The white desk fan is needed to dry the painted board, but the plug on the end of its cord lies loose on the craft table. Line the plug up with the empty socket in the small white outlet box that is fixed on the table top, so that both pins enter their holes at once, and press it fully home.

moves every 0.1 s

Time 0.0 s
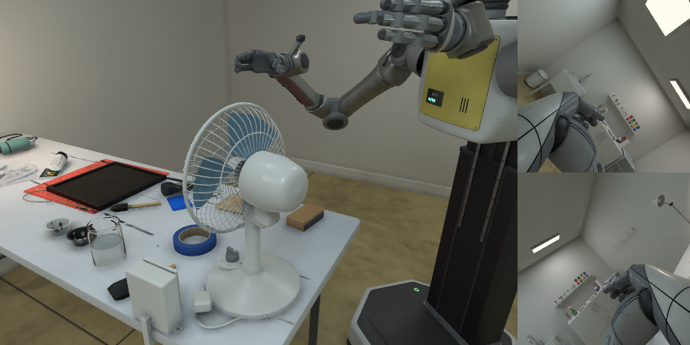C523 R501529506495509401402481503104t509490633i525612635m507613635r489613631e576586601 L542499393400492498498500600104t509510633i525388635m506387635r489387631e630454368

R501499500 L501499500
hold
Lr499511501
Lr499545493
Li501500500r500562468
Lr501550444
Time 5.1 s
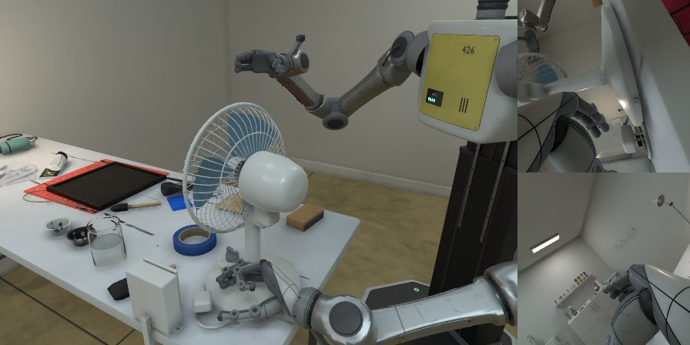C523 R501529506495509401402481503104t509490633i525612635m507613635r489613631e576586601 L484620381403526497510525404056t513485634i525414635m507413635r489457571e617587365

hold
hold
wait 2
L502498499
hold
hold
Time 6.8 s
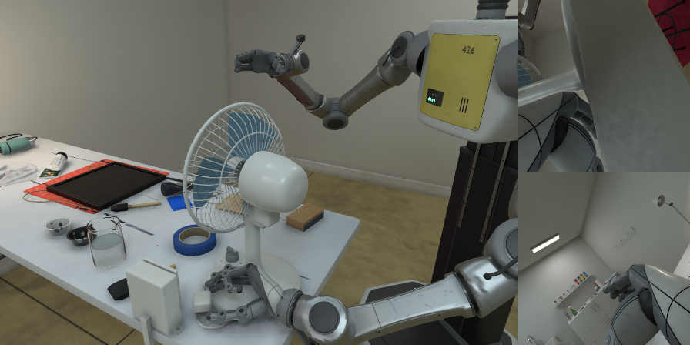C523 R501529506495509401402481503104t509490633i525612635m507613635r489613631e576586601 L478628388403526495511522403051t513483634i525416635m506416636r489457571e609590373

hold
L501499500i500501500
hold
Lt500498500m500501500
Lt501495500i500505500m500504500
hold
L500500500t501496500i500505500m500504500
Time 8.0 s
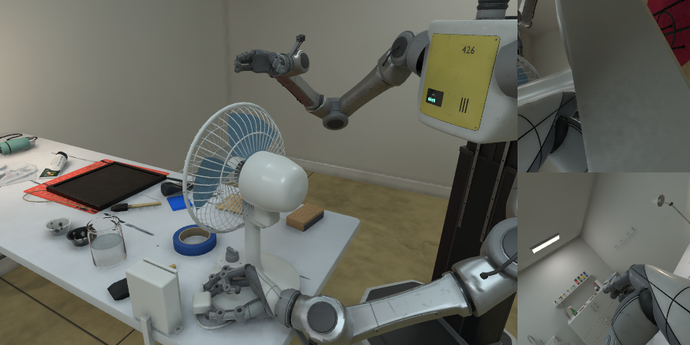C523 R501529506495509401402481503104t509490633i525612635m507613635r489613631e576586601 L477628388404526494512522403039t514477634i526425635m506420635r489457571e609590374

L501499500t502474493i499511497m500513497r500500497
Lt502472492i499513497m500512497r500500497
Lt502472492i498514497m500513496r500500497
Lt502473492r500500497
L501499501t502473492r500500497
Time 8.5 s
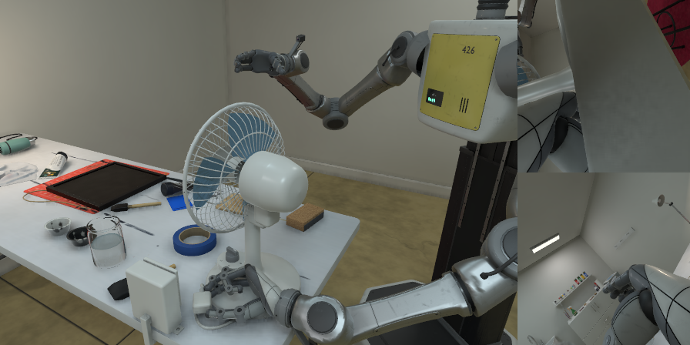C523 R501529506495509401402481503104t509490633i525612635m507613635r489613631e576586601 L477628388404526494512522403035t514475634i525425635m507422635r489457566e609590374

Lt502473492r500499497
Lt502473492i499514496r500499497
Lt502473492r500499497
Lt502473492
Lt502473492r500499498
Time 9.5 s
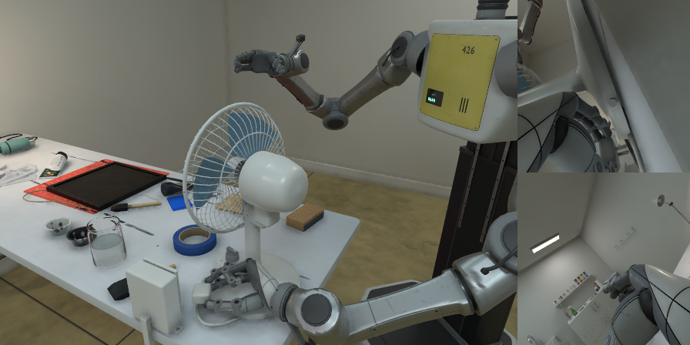C523 R501529506495509401402481503104t509490633i525612635m507613635r489613631e576586601 L477624390403523503500511401035t514475634i526426635m507422635r489453560e606585370

L497487505487513504500t502472492
L496489506486512505500t502472492
L496491505486511506500t503473492m499513496
L495492504486510507500t503473492
L494493503485509508500t503472492
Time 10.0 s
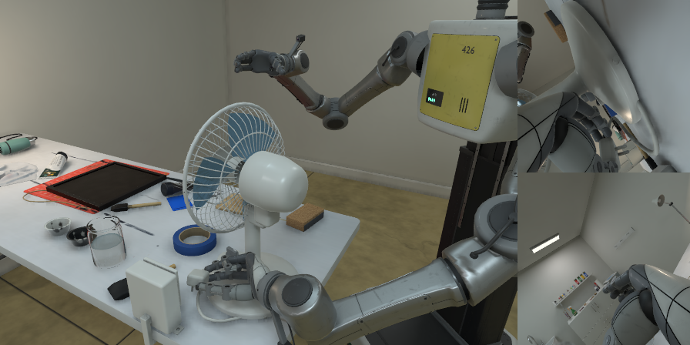C523 R501529506495509401402481503104t509490633i525612635m507613635r489613631e576586601 L474619393403516518479485403035t514475634i526426635m507422635r489453560e598577369

L493494503484507508500t503472492
L494494503484506508500t503472492
L494495503484505508500t503472492
L494496502484504508500t503473492
L493496502483503508500t503473492
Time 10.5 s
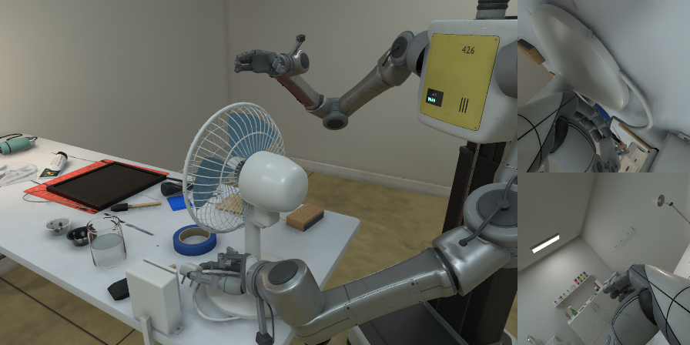C523 R501529506495509401402481503104t509490633i525612635m507613635r489613631e576586601 L470617395404508526474453415035t514475634i526426635m507422635r489453560e594573369

L494497502483502508500t503473492
L494498502483501508500t503472492
L494498501483501508500t503473492
L495498501483501507500t503473492
L495498501482500506500t503473492
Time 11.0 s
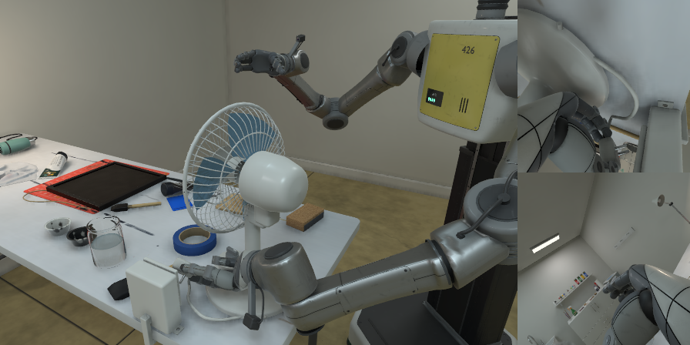C523 R501529506495509401402481503104t509490633i525612635m507613635r489613631e576586601 L466616396404502527481426436035t514475634i526426635m507422635r489453560e593570367

L496499501482500506500t503473492
L497499501482500505500t503473492
L497499501483500504500t503473492
L497498501484501504500t503473492
L498499501486501503500t503473492
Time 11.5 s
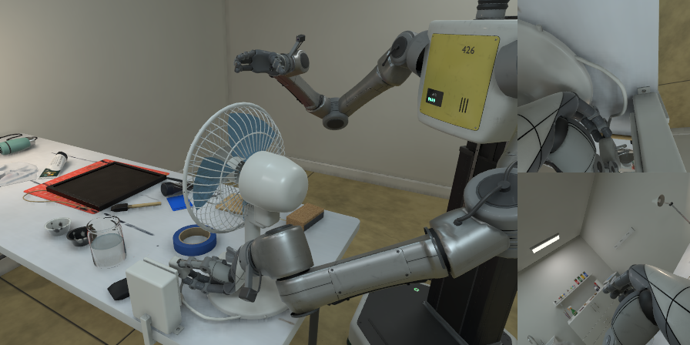C523 R501529506495509401402481503104t509490633i525612635m507613635r489613631e576586601 L464617396404501527488408463034t514475634i526426635m507422635r489453560e591565365

L499498502489500502500t503473492
L500499501491500502500t503473492
L500499500493500502500t503473492
L500499500495500501500t503473492
Lt503473492
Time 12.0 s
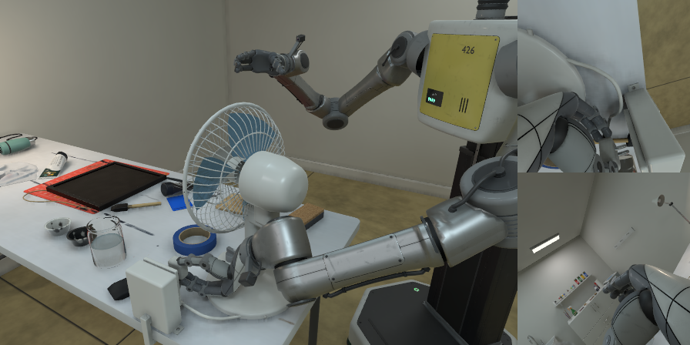C523 R501529506495509401402481503104t509490633i525612635m507613635r489613631e576586601 L463617396404502527492403478034t514475634i526426635m507422635r489453560e589560364

Lt503473492
Lt503473492
Lt503473492
L501499500t503473492
L501501499499500500500t503473492
L500501498497499501500t503473492
L499500498497499501500t503473492
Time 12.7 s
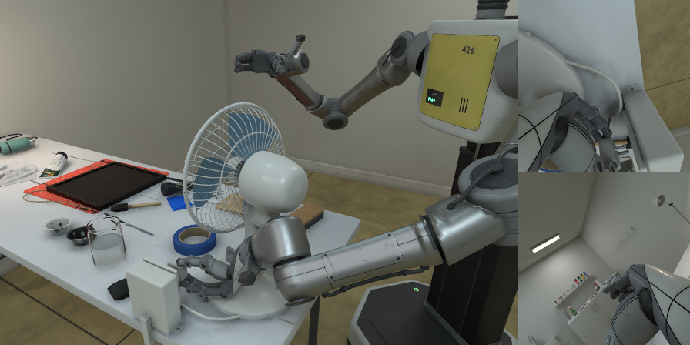C523 R501529506495509401402481503104t509490633i525612635m507613635r489613631e576586601 L463617396403503526492402480034t514475634i526426635m507422635r489453560e588559364

L499499498497499501500t503473492
L500499498t503473492
L500498497498500500500t503473492
L499498497498500500500t503473492
L498498497t503473492
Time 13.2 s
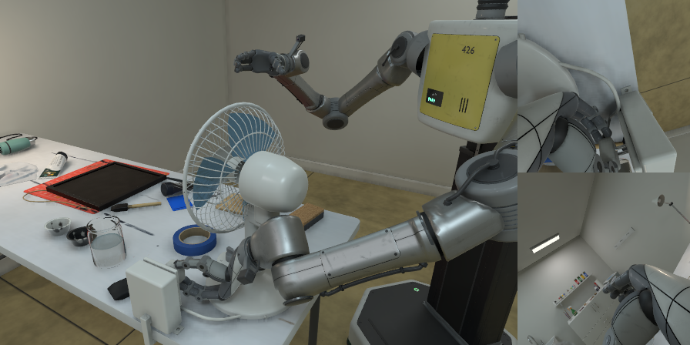C523 R501529506495509401402481503104t509490633i525612635m507613635r489613631e576586601 L462617394403503525493402484034t514475634i526426635m507422635r489453560e587558364

L499499497t503473492
L499499496499499500500t503473492
L499499496t503473492
L498499495t503472492
L498499494500500501500t503472492
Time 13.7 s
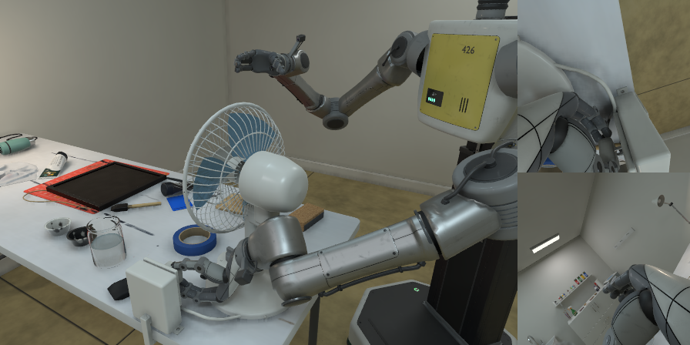C523 R502529507495509401402481503104t509490633i525612635m507613635r489613631e576586601 L461618393403504525493401485034t514475634i526426635m507422635r489453560e586558365

Lt503472492
L498499495t503472492
Lt503472492
Lt503472492
Lt503472492
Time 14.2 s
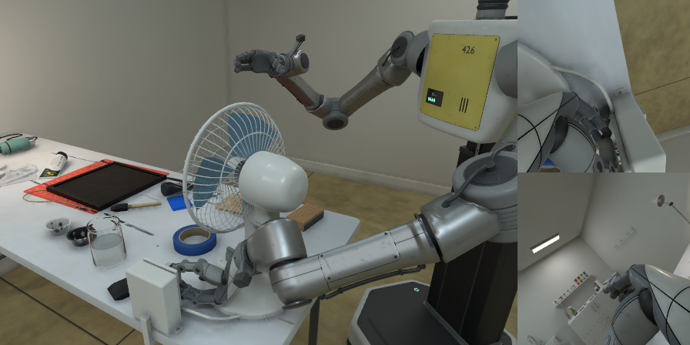C523 R501529506495509401402481503104t509490633i525612635m507613635r489613631e576586601 L461618392403503525493401485034t514475634i526426635m507423634r489453560e587559365

L500498499t501486497i499507499m500507498
L501498500t500499500i500501500m500501500
L502498500500500500500t500501500i500499500m500499500
L502498500
L505496500501502498500t500500499i500499500m500499500
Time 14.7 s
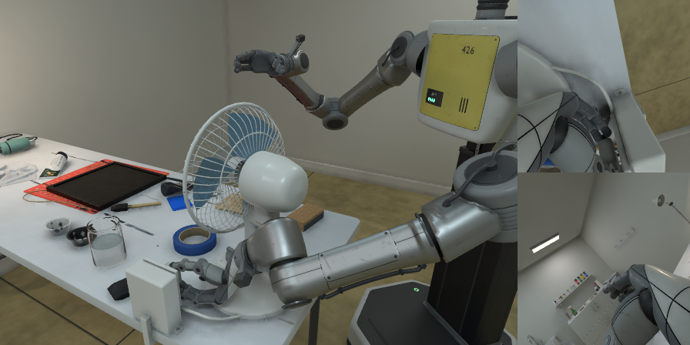C523 R501529506495509401402481503104t509490633i525612635m507613635r489613631e576586601 L461618392403503525493401485039t514478634i526424635m507421635r489453560e587559365

L511494500503507495500i500499500m500499500
L514491500504509495500t499504500i500495500m500495500
L514491501502507499500t499505500i500493500m500494500r500502505
L511492505502504502500r500501505
L506494508505503502500m500499500r500501506
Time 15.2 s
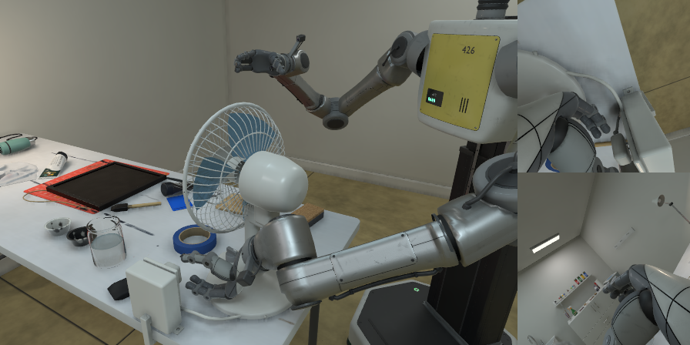C523 R502529506495509401402481503104t509490633i525612635m507613635r489613631e576586601 L467614393407505535487403481050t513482634i526417635m507415635r489454565e591558360

L501493511508503502500m500502500r500501505
L497491511508503504500r500502505
L493491510506503506500
L488490510503502508500r500501502
L490492509501501507500
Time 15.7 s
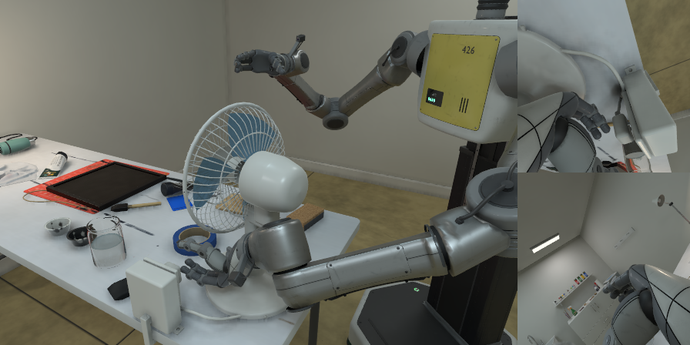C523 R501529506495509401402481503104t509490633i525612635m507613635r489613631e576586601 L463609399409493540495404472049t513482634i526416635m507417635r489457571e591565365

L495495505
hold
L501499500500500501500
hold
hold
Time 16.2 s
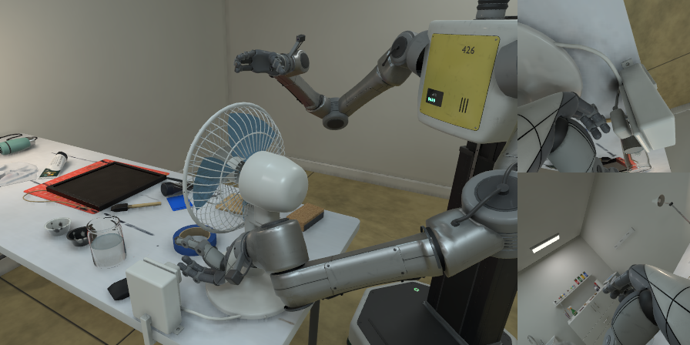C523 R501529506495509401402481503104t509490633i525612635m507613635r489613631e576586601 L462609400409491540497404472049t513482634i526416635m507417635r489457571e591567366

hold
L500499497
L498499493
L497498492
L496498493
L496498492
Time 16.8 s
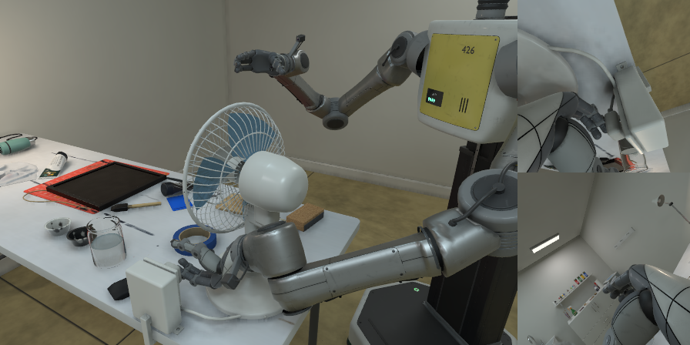C523 R501529506495509401402481503104t509490633i525612635m507613635r489613631e576586601 L460609397409491541497404472049t513482634i525416635m507417635r489457571e589567368

L496499491
L496499490
L495498488i502503500
L495498488
L496498488
